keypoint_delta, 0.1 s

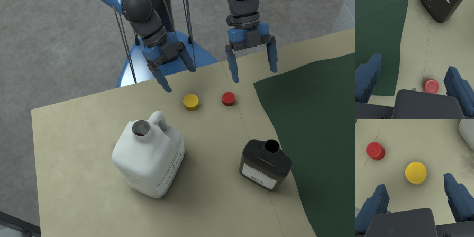R -69 907 559, 41 79 -46, -74 0 -67, 82. L 134 858 536, 16 74 -65, -97 0 -24, 94. Camera 1006, -7 90 43, 100 8 0

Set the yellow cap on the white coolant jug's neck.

R500506500500499500500500500 L500507500
